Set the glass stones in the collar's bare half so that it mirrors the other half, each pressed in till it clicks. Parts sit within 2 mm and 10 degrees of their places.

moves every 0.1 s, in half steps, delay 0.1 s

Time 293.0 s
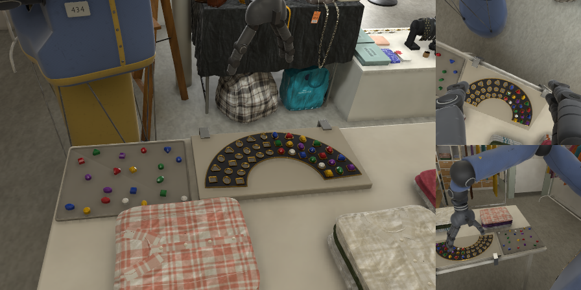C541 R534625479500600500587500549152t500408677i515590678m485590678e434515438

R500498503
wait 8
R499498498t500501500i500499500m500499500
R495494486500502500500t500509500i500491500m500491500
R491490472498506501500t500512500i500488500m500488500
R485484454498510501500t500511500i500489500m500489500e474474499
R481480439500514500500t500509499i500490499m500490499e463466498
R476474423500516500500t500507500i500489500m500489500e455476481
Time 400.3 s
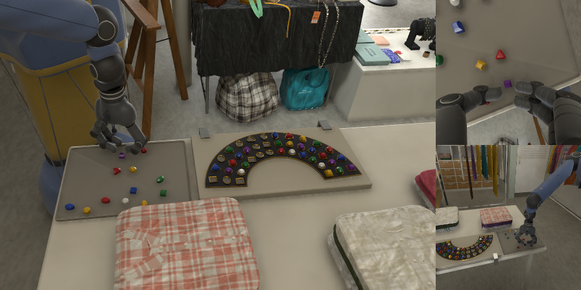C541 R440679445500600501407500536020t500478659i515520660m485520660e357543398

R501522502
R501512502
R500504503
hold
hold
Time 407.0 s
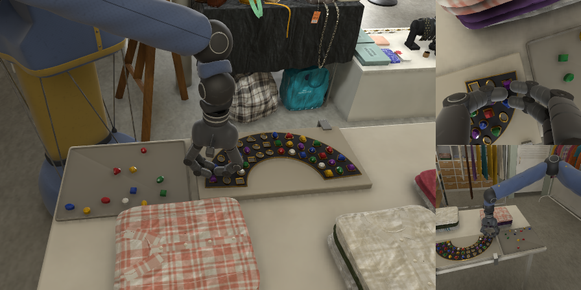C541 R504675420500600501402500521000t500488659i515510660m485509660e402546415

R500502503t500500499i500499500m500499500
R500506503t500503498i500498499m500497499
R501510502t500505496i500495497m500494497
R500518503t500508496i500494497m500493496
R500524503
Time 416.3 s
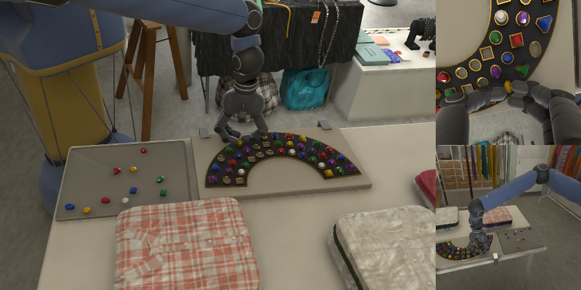C541 R523678456500600500401500516004t500485659i515514661m485509659e424556428

hold
hold
R500496503t500501499i500497498
R500492503t500501500i500499500
R498484501t500498500i500502500m500502500
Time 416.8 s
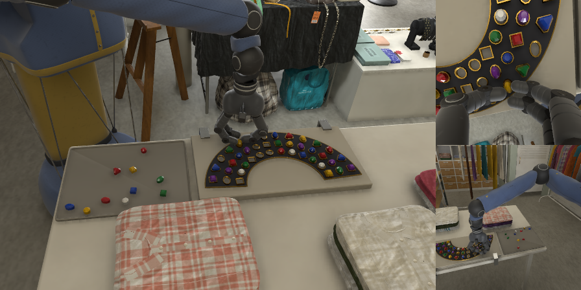C541 R523678456500600500401500516005t500485659i515514661m485509659e423555428

R498478501t500497500i500503500m500503500
R498482501i500504500m500504500
Ri500502500m500505501
hold
Rm500503501
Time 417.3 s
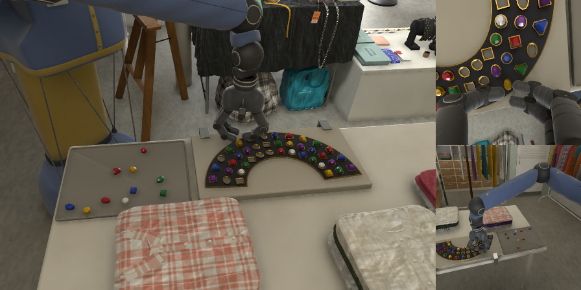C541 R522675456500600500401500516011t500482659i515517661m485514659e423554428

Rt500506500i500495499m500496501
Ri500494499
R500500503i500494499m500495500
Rt500504500i500495500m500494500
R500500503t500504500i500495500e505502504
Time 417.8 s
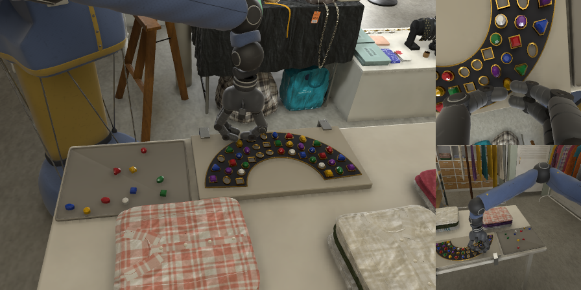C541 R522675456500600500401500516000t500488659i515511660m485510660e423554428

R501500502t500504500e506502505
R500502503t500501499i500499499m500499499e504504502
R500506503t500503497i500497498m500496498
R500510503t500506495i500494497m500494496
R500516503t500508495i500493497m500493496
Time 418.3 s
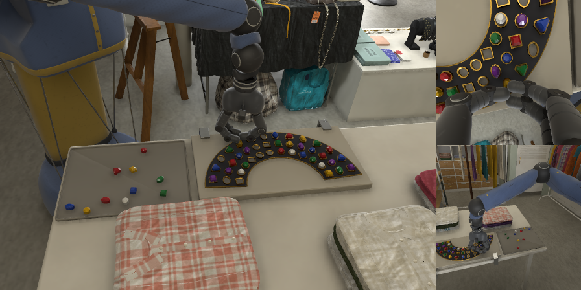C541 R523677456500600500401500516000t500492656i515506658m485505659e423554428

R500522503
R498530501
R498536501t500505499
R498536501
R498532501
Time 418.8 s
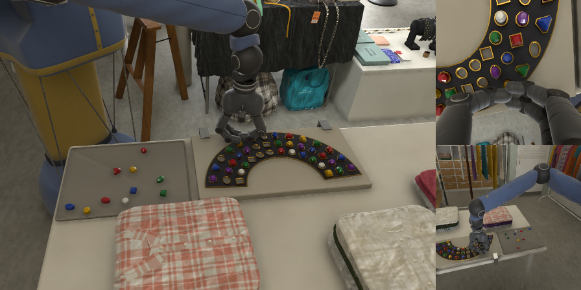C541 R523678456501600499401501516000t500494653i515505655m485504657e424555428

R498516501
R498496501
R498480501
R497466502
R494458502
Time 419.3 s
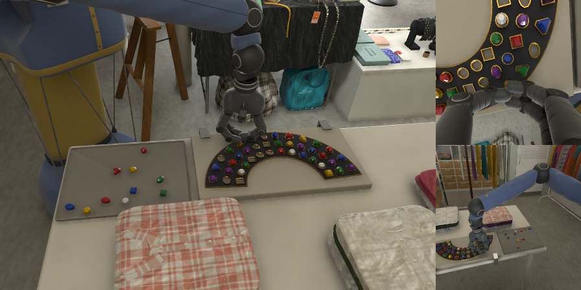C541 R523675455500600500401500516000t500494656i515505658m485504659e423553428

R490462500t500504498i500497499m500496498
R493480500
hold
R501498502t500503498m500497498
hold
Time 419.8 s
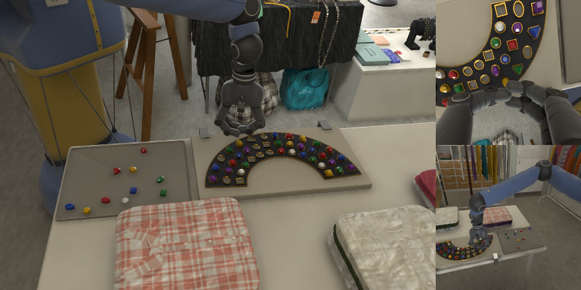C541 R522670455500600500401500516000t500494656i515505658m485505659e421550428

Rt500501500i500499500m500498499
Rt500499501i500501501m500501500
Rt500498501
Rt500499501
hold
Rm500499500
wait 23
R486492495t500499500i500501500m500501500
R471486485500502503500t500495500i500505500m500505500
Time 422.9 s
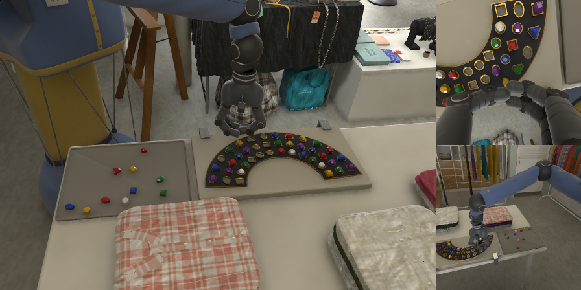C541 R521670455500600500401500516000t500492658i515506659m485506660e420550427

R451486472500504503500t500489501i500512500m500511500
R439492463501506504500t500487502i500514501m500513500e456492468
R425496457502506506500t500490501e447492463
R415496451502506506500t500495500e435492457
R410498448501506504500i500502500m500503500
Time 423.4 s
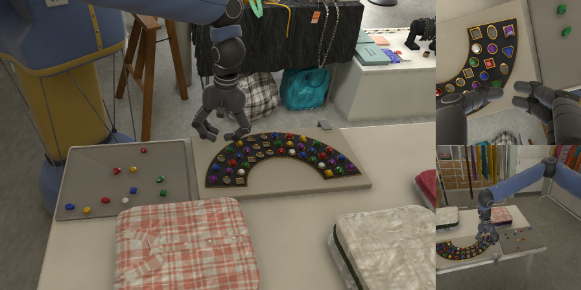C541 R504668444496600501402496520019t500479659i515520660m485519660e406547418

R408498444501506504500
R409498446500506507500
R412498446500506507500
R411498449502504506500
R410498448502504506500e426498468
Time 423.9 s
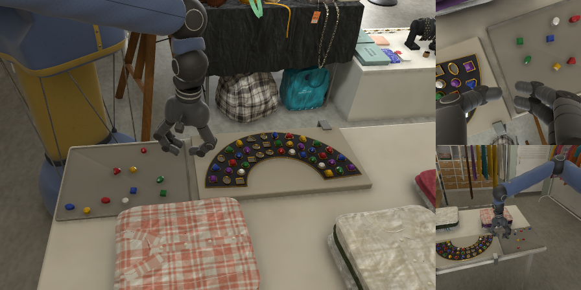C541 R480668429493600502403492525020t500478659i515520660m485520660e385546406

R409502446500506507500e429498473
R412508446500506507500e432504474
R419518453502506506500e438514474
R429528459502506506500
R448536471500506507500
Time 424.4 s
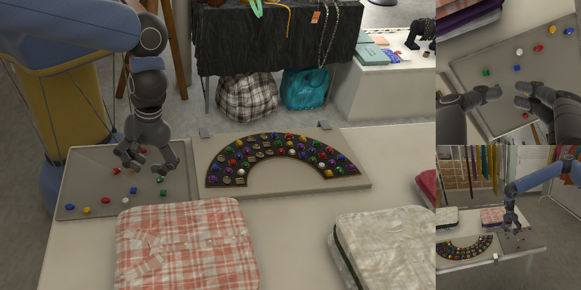C541 R458672416489599505405488530020t500478659i515520660m485520660e367547399

R465536481
R483530490501504504500
R493518498
R498508501
hold
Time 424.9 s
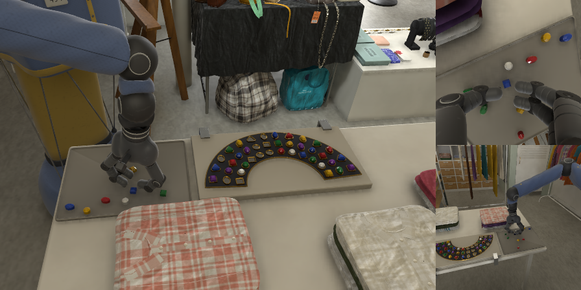C541 R453679412485599506407484533020t500478659i515520660m485520660e366552397

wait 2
R500510503
R501520504
R500520503
R501510502
hold
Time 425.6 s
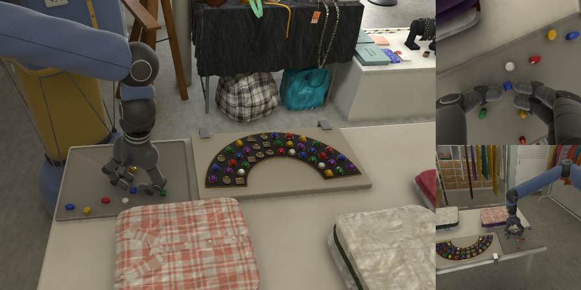C541 R453683412485599506407484533020t500478659i515520660m485520660e367554397

hold
R500498503
hold
Rt500505500i500496500m500496500
Rt500506500i500495500m500495500
Ri500495500
Rt500504500i500495500m500495500
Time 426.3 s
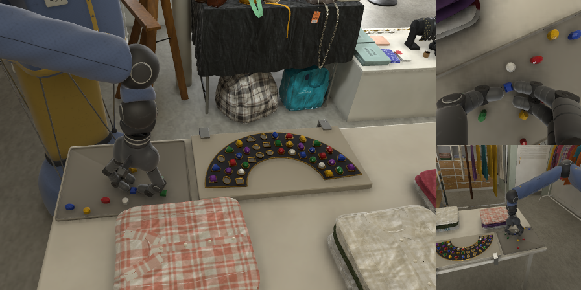C541 R453684412486599506407484533012t500483659i515517660m485517660e367555397

Rt500503500i500495500m500495500
Rt500498500i500499500m500495500
Ri500500499m500495500
Rm500495500
Rt500501500i500499500m500501500
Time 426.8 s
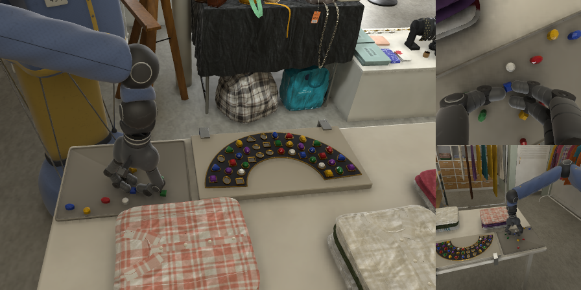C541 R453684412486599506407484533008t500482659i515515660m485510660e367555397

Rt500503499i500497499m500500499
Rt500504498m500500499
Rt500504498i500497499
R500496503
R500490503
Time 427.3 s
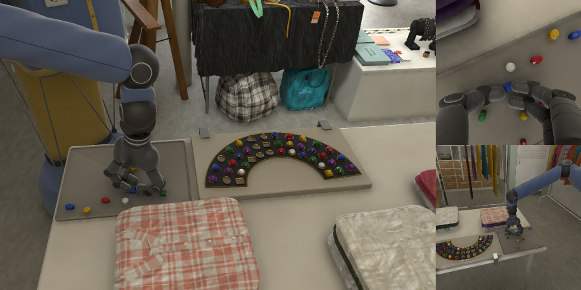C541 R453684412486599506407484533006t500484659i515514660m485509659e367555397

R501482502498504501500i500496498
R507470502498516501500
R515458506500528500500e500488503
R532450513500536500500e514474512
R552448519500538500500e538462524
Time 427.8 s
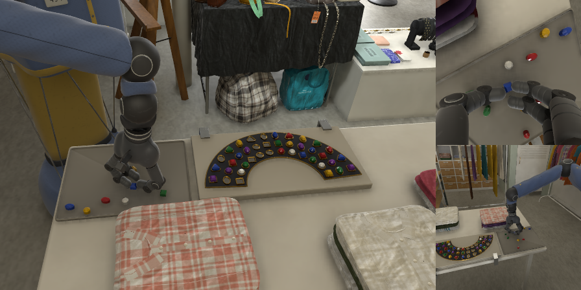C541 R455677413486599508412484545006t500484659i515515660m485509659e367550398

R572456526500536500500e555474526
R585464526500536500500e563494523
R589478528500538500500e567512519
R590486530500538500500
R593492530499538498500e570520522
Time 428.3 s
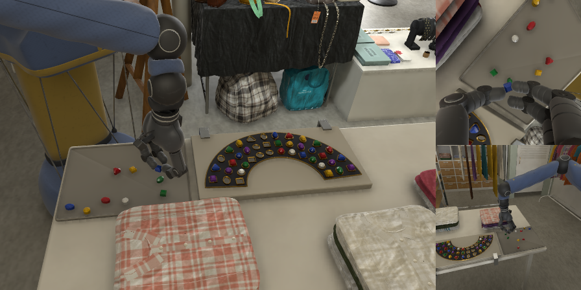C541 R475668419489599512433484572006t500484659i515515660m485509659e383548404

R591496531499536498500e574500534
R593496533499536498500e575502536
R594494532499536498500e571518531
R593500530499538498500e569532528
R592500528499538498500
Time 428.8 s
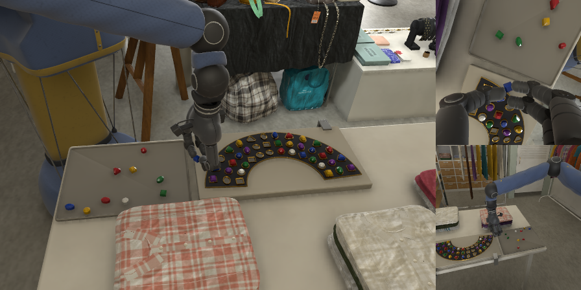C541 R500668427493599515460484590006t500484659i515515660m485509659e402550413

R591498531499536498500
R591498531499536498500
R586502530499536498500
R578508526499538498500
R560516520499538498500
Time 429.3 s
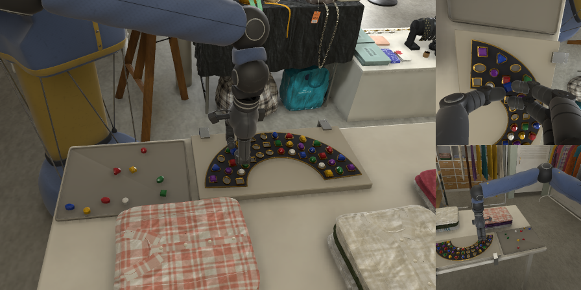C541 R524669434498599516493484598006t500484659i515514660m485509659e419559423

R544522515499536498500
R524522509499528498500
R510514507499520498500
R502506503499512498500
hold
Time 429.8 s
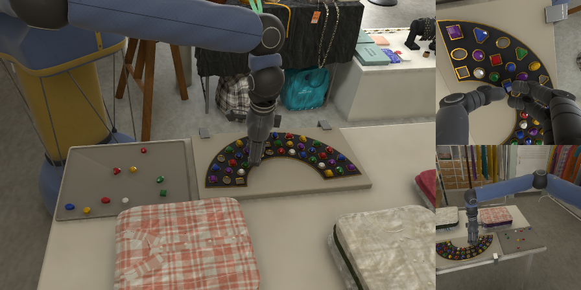C541 R532674437502599516518484597006t500484659i515514660m485509659e422565423

hold
hold
R501508502500504500500
R501516502500508500500
R501518502500508500500
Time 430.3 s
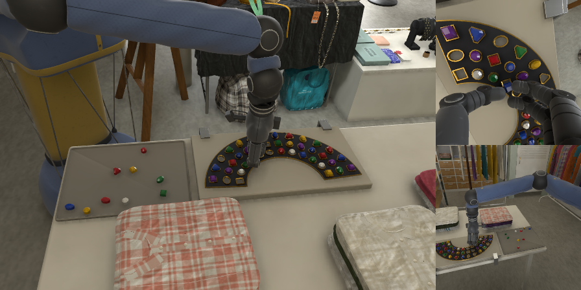C541 R532676437503599516522484596006t500484659i515514660m485509659e422567423

R501512502
R500508503
R500504503e502502503
R500502503
hold
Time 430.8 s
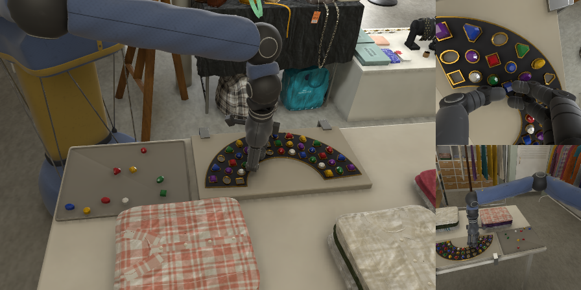C541 R533678437504599515523484596006t500484658i515515660m485509659e422568423

hold
R500498503497500500500t500501500i500497499
R499494506493500500500t500500501i500499500
R500484507481500505500t500498500i500502500m500502500
R500474507473500508500t500497499i500503500m500503500e539454548
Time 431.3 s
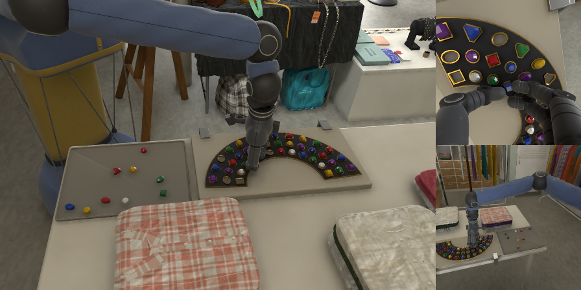C541 R533677437503600510524490597006t500483659i515514660m485509659e424566425

R500476507479500506500
Rt500499500i500501500m500505501
Rm500505501
Rt500501501
Rt500505500i500495499m500496500
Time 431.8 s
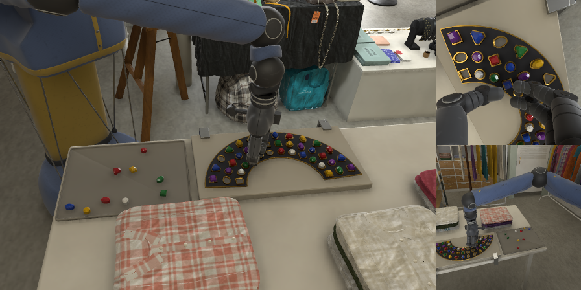C541 R532675437500600501524499597013t500481659i515517660m485516660e427560429

R501498504t500506500m500495500
R500500503i500495500
R500502500t500504500i500495500m500495500
R500502500t500504500i500495500m500495500
R500502503i500495500
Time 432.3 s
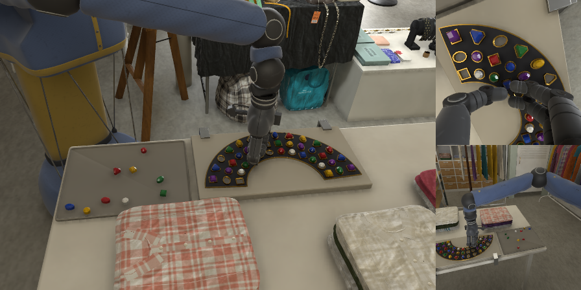C541 R533675437500600501524499597000t500488659i515510660m485509660e427560429

R500502503t500501500i500499500m500499500
R500506503t500502499i500498499m500498499
R500510503t500505497i500496498m500496498
R500518503t500507496i500494497m500493496
R500526503i500495498
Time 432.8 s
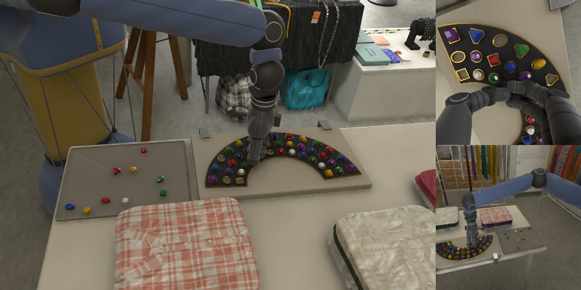C541 R533677437500600501524499597000t500493655i515505657m485505659e427562429

R500532503
R498538501
R498538501
R498534501
R498516501
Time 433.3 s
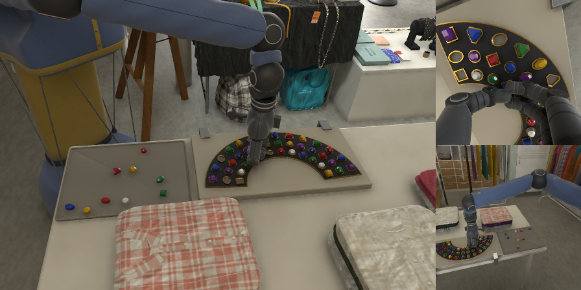C541 R533678437500600500524500597000t500494653i515504654m485504657e428563430

R498498501
R498480501
R498466501
R494458502t500505498i500496499m500495498e494474502
R490462503e495464506
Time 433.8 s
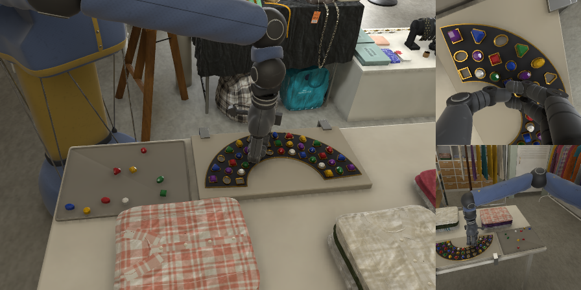C541 R532673437500600501524499597000t500494656i515504658m485504659e426559429

R491478502
Rt500504498m500496498
Ri500497499
R501498502
Rt500501500i500499500m500499499
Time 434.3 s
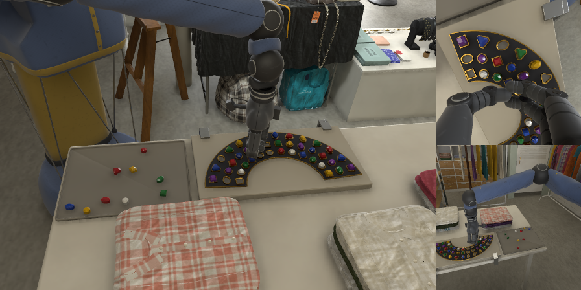C541 R531670437500600501524499597000t500494656i515504658m485504659e425555430

Rt500499501i500501501m500501500
Rt500498501
R493494500497496500500t500498501i500502501m500501500
R478486497497490500500t500494501i500506501m500506500
R457482493496484501500t500488502i500512501m500512500
R436486488496476501500t500487501i500514500m500514500
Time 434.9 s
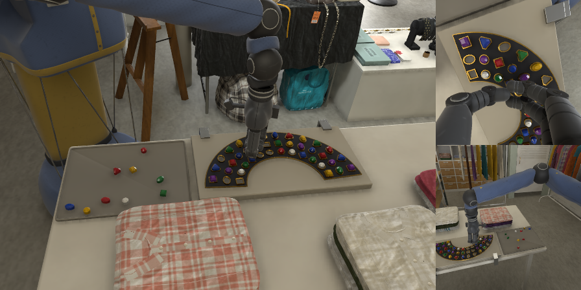C541 R529669436500600499519501598000t500489658i515508660m485508660e421552427

R418494484496470501500i500510500
R401496479496470501500e425470454
R392498477494470502500
R386498476494468502500
R387500477496468501500
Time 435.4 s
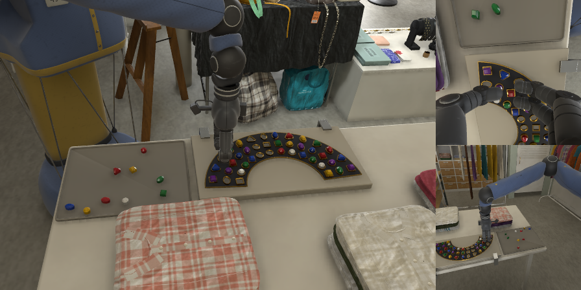C541 R505668430501600494493507600020t500478658i515520660m485520660e400544415

R387504477496470501500e405482457
R393510478494470499500e409486463
R406520481494470499500e419496466
R420530483494468499500
R442538489494468499500
